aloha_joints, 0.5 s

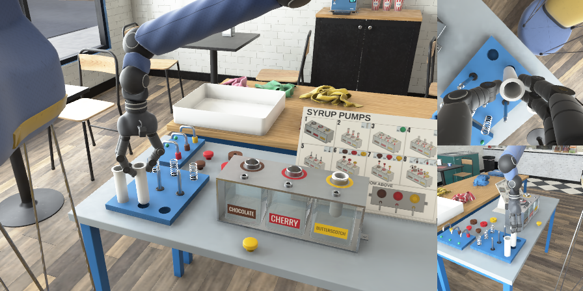R joints 79 40 -116 128 -66 -26 53, 459 -163 155, -3 3 -100, -52 85 4, 24, tips 0 -23 176, 15 23 178, -15 23 178. Torso joints 927. Base. Camera -485 -648 727, 87 23 -44, 24 -97 -2
[1.371, 0.695, -2.031, 2.235, -1.154, -0.448, 0.920, 0.16, 0.000, -0.023, 0.176, 0.015, 0.023, 0.178, -0.015, 0.023, 0.178, 0.927, 0.000, 0.000, 0.000]

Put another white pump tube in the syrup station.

[1.510, 0.893, -1.988, 2.345, -1.230, -0.314, 0.998, 0.06, 0.000, 0.000, 0.166, 0.015, 0.004, 0.171, -0.015, 0.004, 0.171, 0.926, 0.000, 0.000, 0.000]
